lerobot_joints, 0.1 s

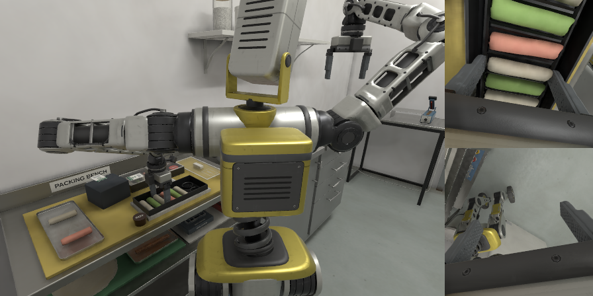R joints 7 136 20 93 -39 109 -163, 301 -356 481, 0 0 -100, 0 -100 0, 110. L joints 71 81 -99 132 -112 72 6, 283 301 35, 0 0 -100, -75 -66 0, 89. Torso joints 460. Base. Camera -533 111 537, 94 -6 -35, -6 -100 0
{"right_j1.pos": 7.2, "right_j2.pos": 136.3, "right_j3.pos": 20.0, "right_j4.pos": 92.7, "right_j5.pos": -39.4, "right_j6.pos": 108.5, "right_j7.pos": -162.8, "right_grip.pos": 100, "left_j1.pos": 71.4, "left_j2.pos": 80.9, "left_j3.pos": -99.2, "left_j4.pos": 132.3, "left_j5.pos": -111.8, "left_j6.pos": 72.0, "left_j7.pos": 6.4, "left_grip.pos": 81, "t1.pos": 459.6, "forward.pos": 0.0, "left.pos": 0.0, "turn_left.pos": 0.0}

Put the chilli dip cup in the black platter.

{"right_j1.pos": 7.2, "right_j2.pos": 136.3, "right_j3.pos": 20.0, "right_j4.pos": 92.7, "right_j5.pos": -39.4, "right_j6.pos": 108.5, "right_j7.pos": -162.8, "right_grip.pos": 100, "left_j1.pos": 71.3, "left_j2.pos": 80.9, "left_j3.pos": -99.1, "left_j4.pos": 132.3, "left_j5.pos": -111.8, "left_j6.pos": 72.0, "left_j7.pos": 6.5, "left_grip.pos": 78, "t1.pos": 459.6, "forward.pos": 0.0, "left.pos": 0.0, "turn_left.pos": 0.0}
